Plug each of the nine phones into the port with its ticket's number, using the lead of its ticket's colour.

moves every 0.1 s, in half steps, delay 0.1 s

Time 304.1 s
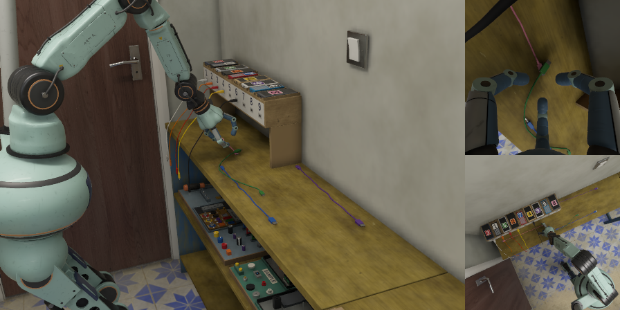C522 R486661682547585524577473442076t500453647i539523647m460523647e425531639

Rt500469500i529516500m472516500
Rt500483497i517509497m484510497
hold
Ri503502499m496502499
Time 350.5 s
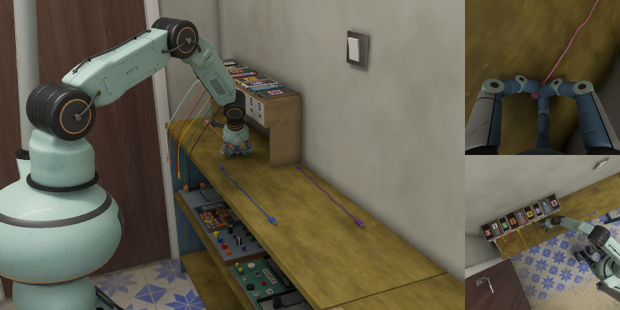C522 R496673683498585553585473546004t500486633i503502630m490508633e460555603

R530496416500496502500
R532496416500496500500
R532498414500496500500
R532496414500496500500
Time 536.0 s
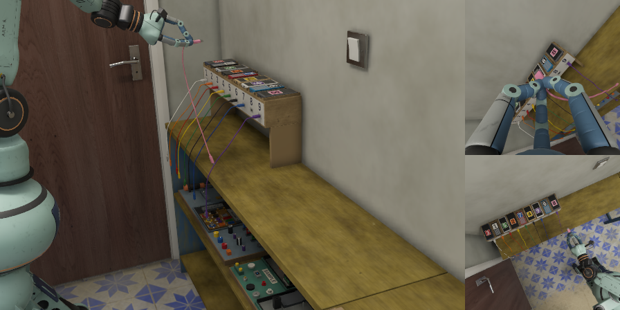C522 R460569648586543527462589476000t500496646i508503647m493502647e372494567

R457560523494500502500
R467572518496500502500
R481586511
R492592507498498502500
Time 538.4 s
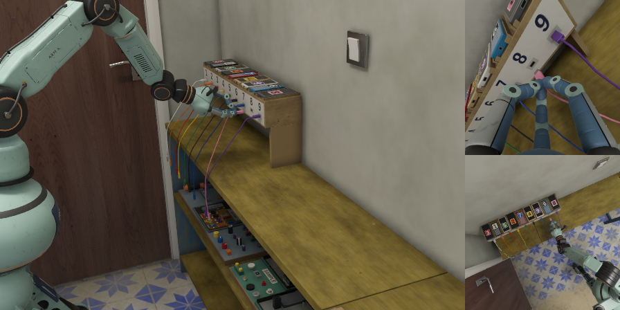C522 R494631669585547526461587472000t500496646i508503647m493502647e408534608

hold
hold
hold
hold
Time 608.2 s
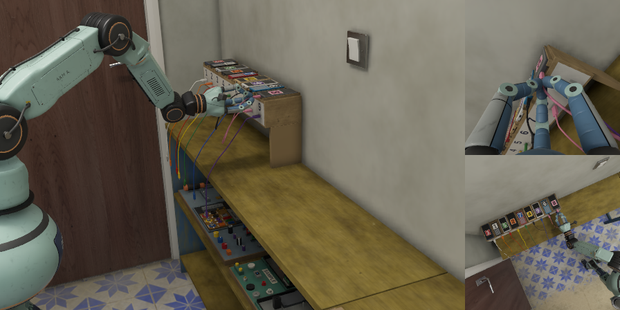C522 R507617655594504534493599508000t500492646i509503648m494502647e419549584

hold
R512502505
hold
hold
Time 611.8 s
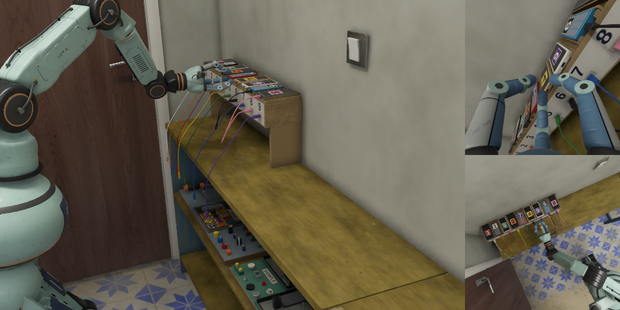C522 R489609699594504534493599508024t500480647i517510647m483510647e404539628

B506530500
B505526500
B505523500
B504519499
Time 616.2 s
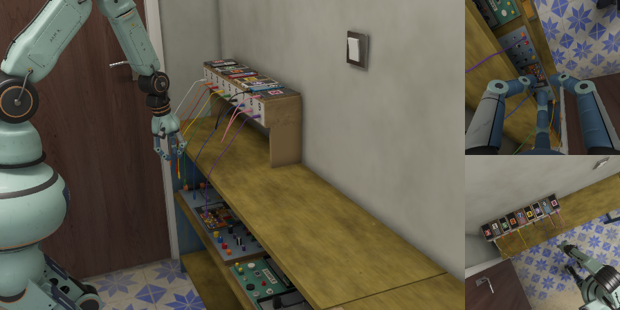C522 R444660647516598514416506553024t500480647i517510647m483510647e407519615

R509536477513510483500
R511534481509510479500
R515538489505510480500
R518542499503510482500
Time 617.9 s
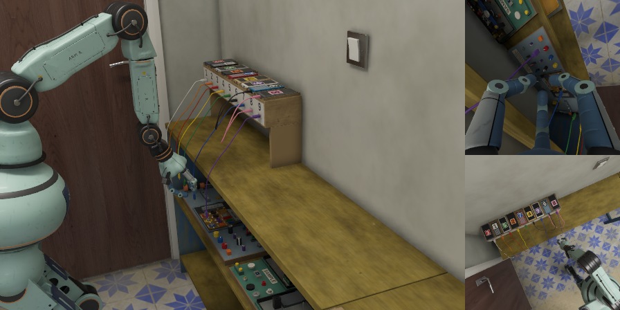C522 R454690645542589516428522566024t500480647i517510647m483510647e422547628

R508512495500502500500
R512520493498506500500
R515526491498508500500
R519532489498508500500
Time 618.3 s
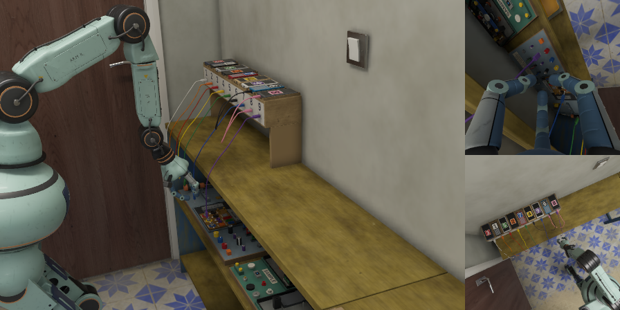C522 R457694644543589514430523568024t500480647i517510647m483510647e424551628

R521536487498510500500
R523534488498510500500
R521532489498508500500
R521528491500506500500
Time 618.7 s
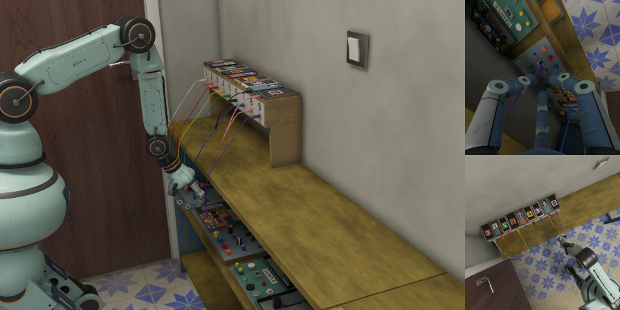C522 R461701641543590510435524572024t500480647i517510647m483510647e427558627

R522522497500506500500
R520514501
R518508503
R514504501
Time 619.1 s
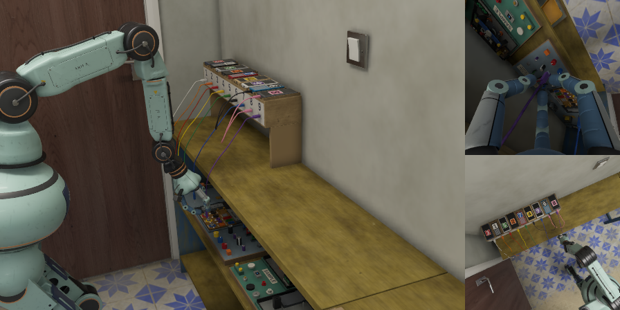C522 R466705640543590508437524574024t500480647i517510647m483510647e429562627

R510502501
hold
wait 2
Rt500505500i495497500m505497500
hold
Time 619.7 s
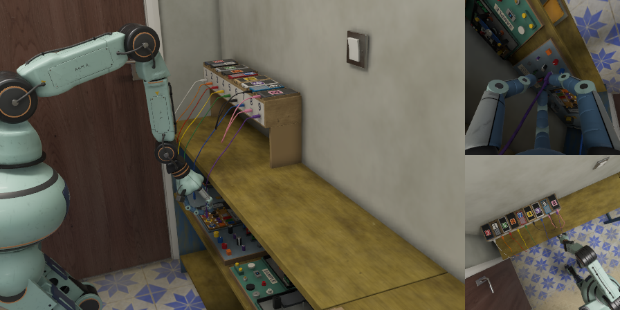C522 R467705641543590508437524574024t500480647i517510647m483510647e429562626

Rt500505500i495497500m505497500
Rt500505500i495497499m505497499
Rt500505500i495497500m505497500
Rt500505500i495497500m505497500
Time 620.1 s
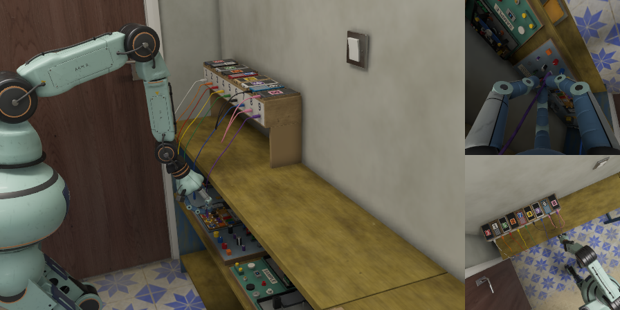C522 R467705641544590508437524574009t500488647i511506647m489506647e429562626

Rt500505500i495497500m505497500
Rt500505500i495497499m505497499
Rt500506499i499499499m502499499
Rt500505498i494496497m507496497
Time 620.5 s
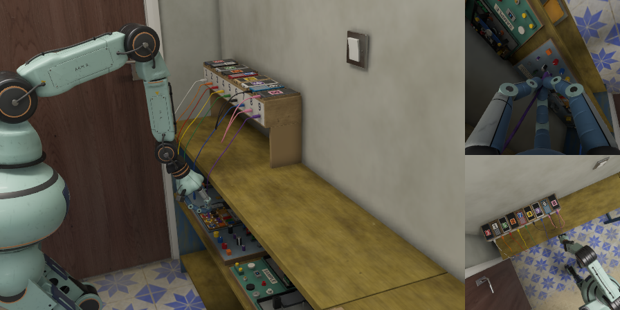C522 R467705641544590508437524574002t500491648i508504648m492505648e429562626

Rt500507496i490494494m511493494
Rt500507496
Rt500507497i491495496m509494495
Rt500506497i493496496m508495495
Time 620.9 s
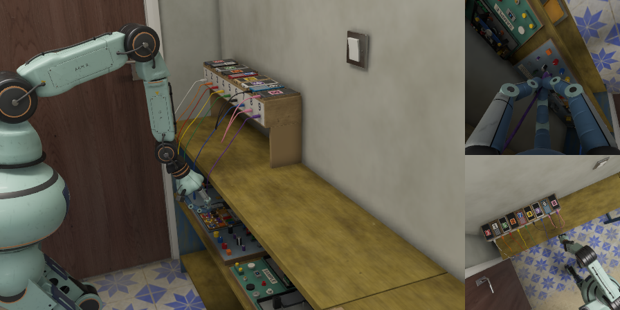C522 R467705641544590508437524574001t500492648i507504647m492505648e429562626

hold
hold
R500498500t500509495i489494494m512493493
R498496500t500511494i486493492m515491491
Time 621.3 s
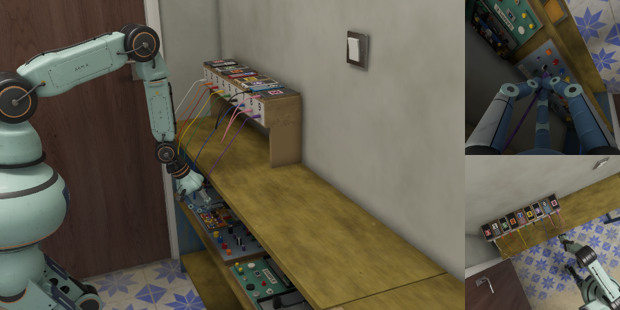C522 R467705641544590508437524574001t500492647i507503647m492505648e429562626

R498492500
R496486498i486493491
R494480498
R494476498
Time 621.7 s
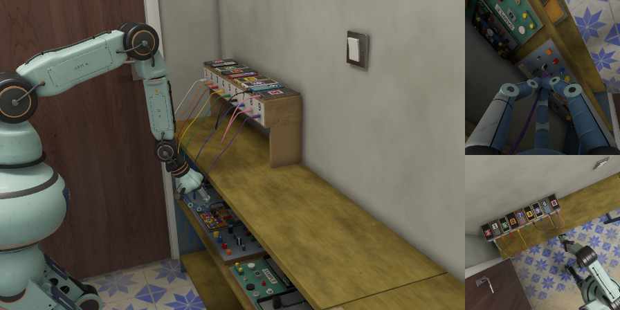C522 R466703640544590508437524574000t500492647i506503647m492505648e429559626

R496484500
hold
R500500500
hold
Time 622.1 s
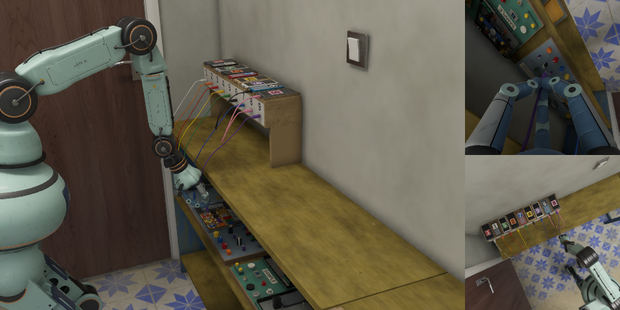C522 R466700640544590508437524574000t500492647i506502647m492505648e428557626

R498498500
R496492498502504500500
R492482497504508500500
R484466493506512500500
R475452492508516499500
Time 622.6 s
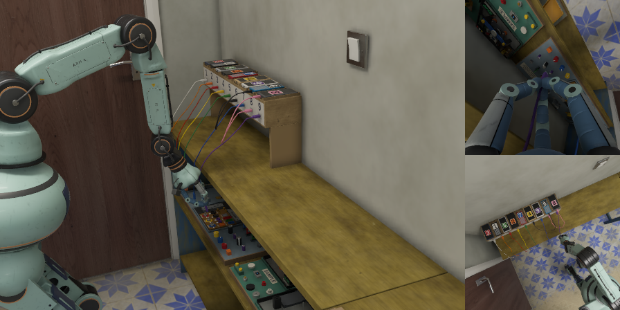C522 R464697640544589509440522577000t500492647i506502647m492505648e427553626

R471436492514524501500
R469426492520532501500
R468422494526538500500t500512493i486493491m516490490
R470422500530542498500t500513493i484492490m518489489
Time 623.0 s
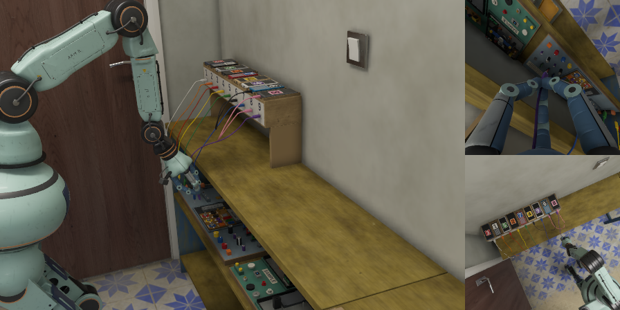C522 R458683638546588510457512589000t500492647i506502647m492505648e420538623

R476422508534544498500t500514492i483491489m519489488
R481426511538546497500t500515492i482491488m520488487
R483428515542550497500
R485428517544550497500
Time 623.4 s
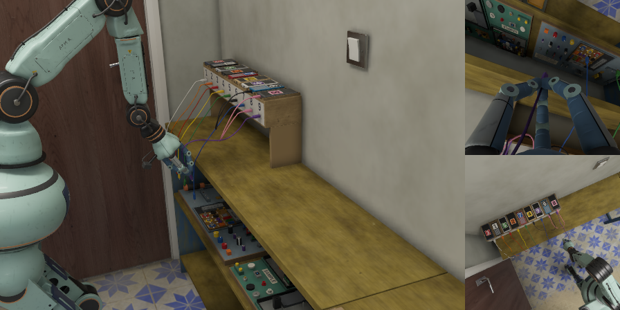C522 R453666640553583516490487599000t500492647i506502647m492505648e411525620

R487430519544548499500
R489432521546548499500
R495434522548546501500
R500436524548544501500
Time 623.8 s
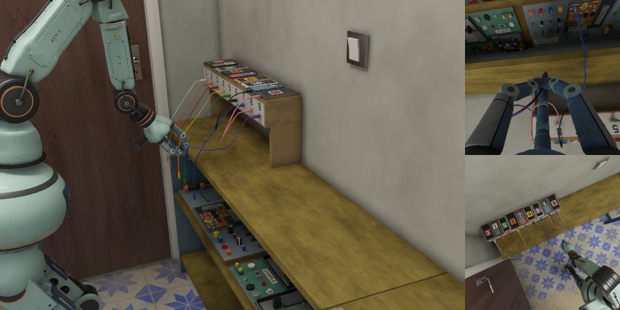C522 R451650644561576522524456586000t500492647i506502647m492505648e402515617

R506442528550540503500
R510442529554538502500
R512444531554536502500
R512444533556536504500
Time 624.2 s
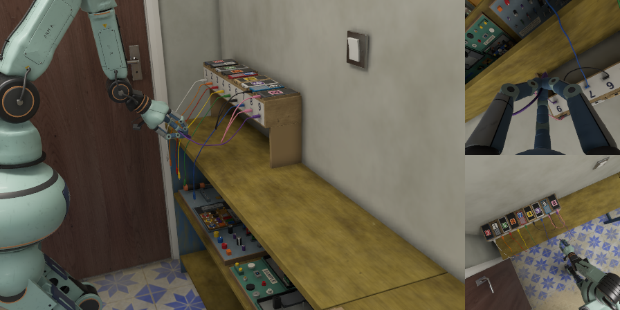C522 R453637651568567530546429553000t500492647i506502647m492505648e396510614

R512446531556536504500
R514446531554536502500
R516450535554536502500
R520454537556534504500
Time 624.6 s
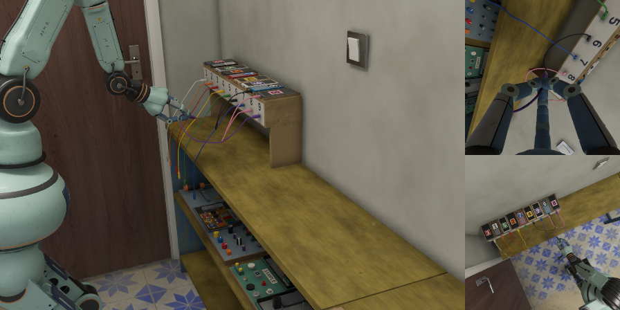C522 R456625658576555536556418506000t500492647i506502647m492505648e392507613

R529460542558532504500t500513492i484492489m518489488
R537468546558530504500t500514492m519489488
R543478551559528506500t500513493i484492490m518489489
R550484555559526506500t500514492i483492489m519489488
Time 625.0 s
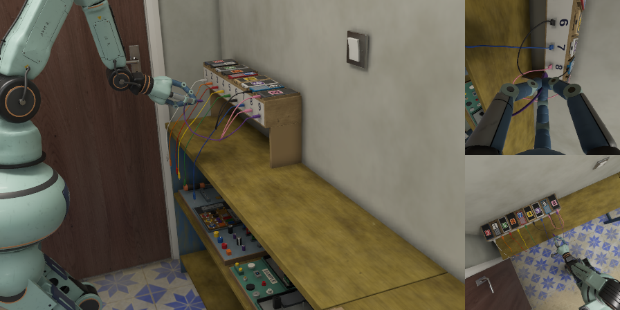C522 R463617667583542537555428458000t500492647i506502647m492505648e393510618

R554490553554522504500t500515492i483491488m520488487
R553494549546520503500
R553498543538516503500t500514492i484492489m518489488
R550500535526510502500t500509495i489495494m513492493
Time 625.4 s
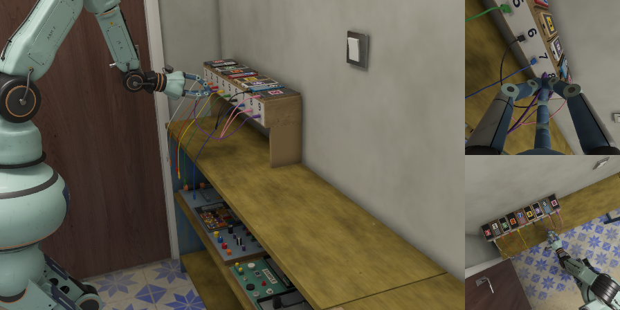C522 R475614678588530536547452426000t500492647i506502647m493505648e398517624

R550502527516506501500t500507497i492497496m510494495
R545504521t500508496i491496495m511493494
R535504516502500500500t500509495i490496494m512493493
R527502512t500510495i488495493m513492492
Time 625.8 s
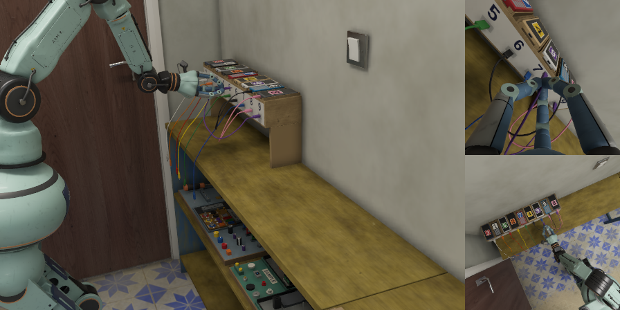C522 R485615684589527536544460420000t500491648i506502647m492505648e403522627

R518504507t500511494i487494492m514491491
R514502503t500512494m515491491
hold
hold
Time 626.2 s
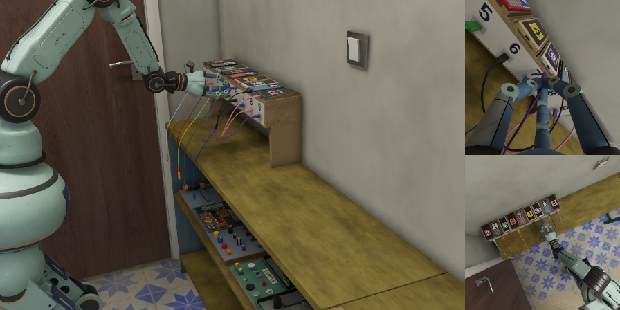C522 R489616685589527536544460420000t500492647i506502647m492505648e404524627

hold
R500500502
R502500502
R506500504502500498500
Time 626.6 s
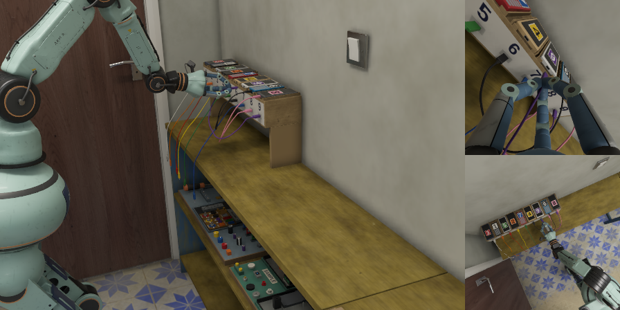C522 R489615686589527536544460420000t500492647i506502647m492505648e404524627

R508500505
R508500505500500496500
R508498505500500496500
R508498503
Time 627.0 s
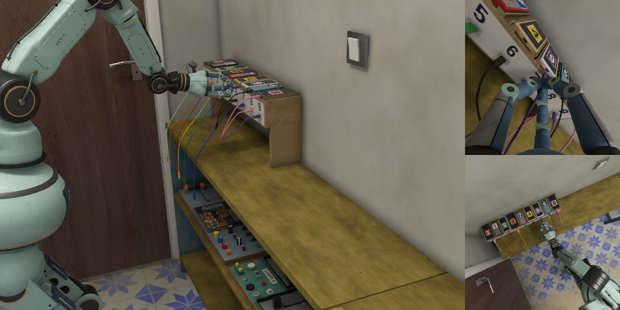C522 R491615687590525536543460419000t500492648i506502647m492505648e405526628

R508500503
R506502502
R506502500
R506500500
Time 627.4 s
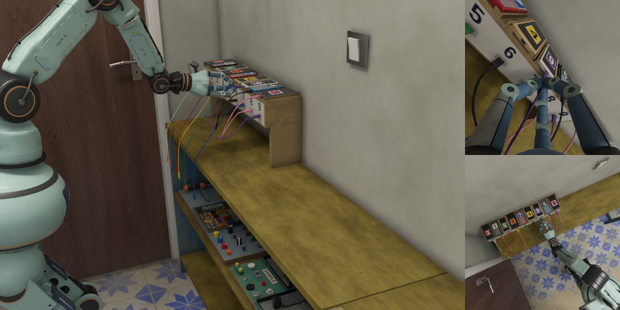C522 R493616687590525536543460419000t500492647i506502647m492505648e406526628

R506500502
R504502502t500511494
R504502502
hold
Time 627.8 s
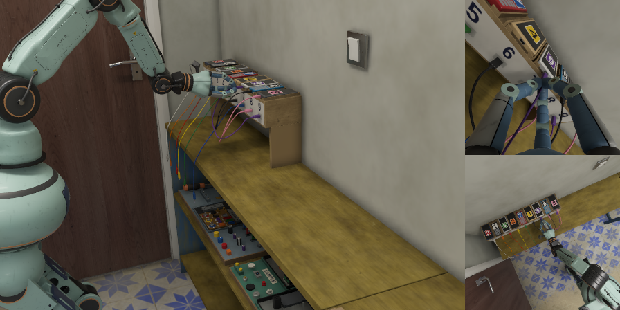C522 R494616687590525536543460419000t500492647i506502647m492505648e406527628

R502500500
hold
hold
hold
R502500502
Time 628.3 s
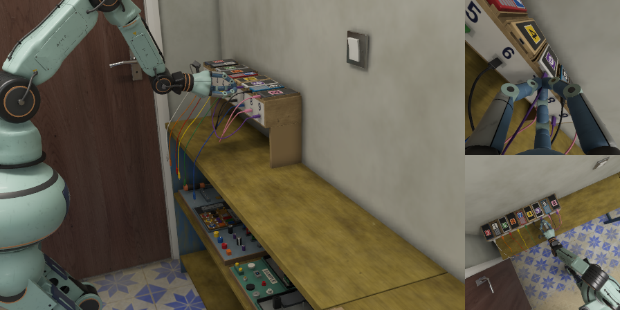C522 R494616687590525536543460419000t500492647i506502647m492505648e406527628

R504500502
R506500502
R508500503
R510500503t500513493i485493490m517490489
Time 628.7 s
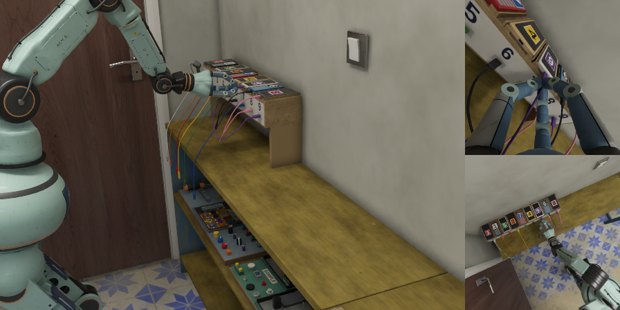C522 R495616688590525536543460419000t500492647i506502647m492505648e407527628

R510500503t500514492i484492489m518489488
R510500503t500515491i482491488m520488486
R512500503502500498500m520488487
R512500505t500515492
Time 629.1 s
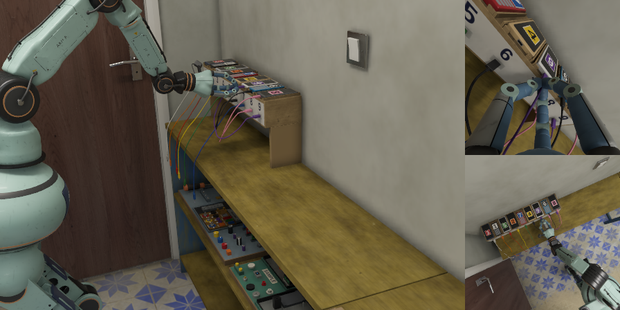C522 R495616688590524536543460419000t500492647i505501646m492504648e407528628

R512500505500500500500
hold
hold
R508502501i483492489m519489487
R502502500t500509494i490496492m513492491
